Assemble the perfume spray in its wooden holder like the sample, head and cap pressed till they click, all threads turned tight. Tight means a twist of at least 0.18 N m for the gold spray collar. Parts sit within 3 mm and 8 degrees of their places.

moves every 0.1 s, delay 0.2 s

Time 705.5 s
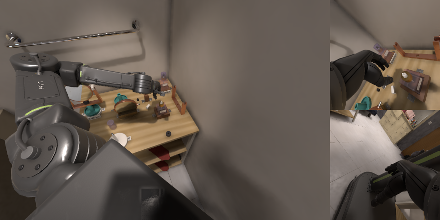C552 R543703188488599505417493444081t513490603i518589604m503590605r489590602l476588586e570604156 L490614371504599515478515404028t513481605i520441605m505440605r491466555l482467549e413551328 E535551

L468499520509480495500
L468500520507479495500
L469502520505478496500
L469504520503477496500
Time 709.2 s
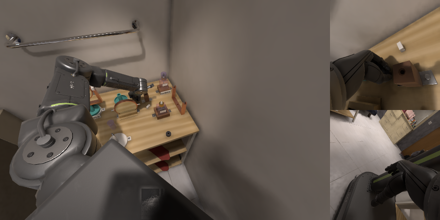C552 R543703188488599505417493444081t513490603i518589604m503590605r489590602l476588586e570604156 L456647394500600500571500429009t513473605i520452606m505452606r491466555l482467550e427559337 E535551

Lt501492498i499505498m500503499r500500498l500500498
Lt501493498r500500498
hold
Lt501492498r500500498l501499498
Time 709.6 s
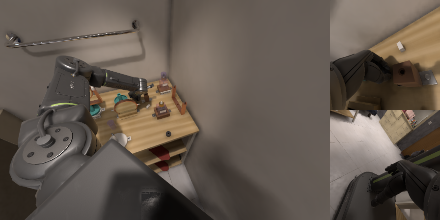C552 R543703188488599505417493444081t513490603i518589604m503590605r489590602l476588586e570604155 L456647394500600500571500429008t512471605i520451606m505450605r491466553l482467547e427559336 E535551

Lr500500498
L500497499m500504498
L500488499503502500500r500499498l500499499
L500477498507504500500
L500468497511509501500
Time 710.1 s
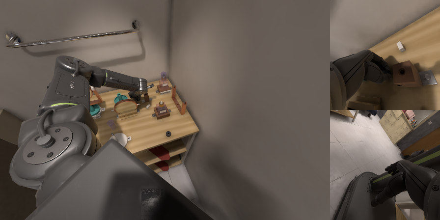C552 R543703188488599505417493444081t513490603i518589604m503590605r489590602l476588586e570604155 L456647394500600500571500429008t512471605i520451606m505450605r492466550l482466545e427559336 E535551

L502465496514513502500
L503466495514516503500
L504467494514517503500
L506468494512518504500
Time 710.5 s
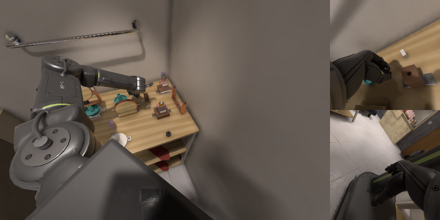C552 R543703188488599505417493444081t513490603i518589604m503590605r489590602l476588586e570604155 L456638394499599511564509423008t512472605i520451606m505451605r492465549l482465544e420556333 E535551

L507469493511519505500
L509470492509520505500
L511472491508521505500
L513474490505521506500
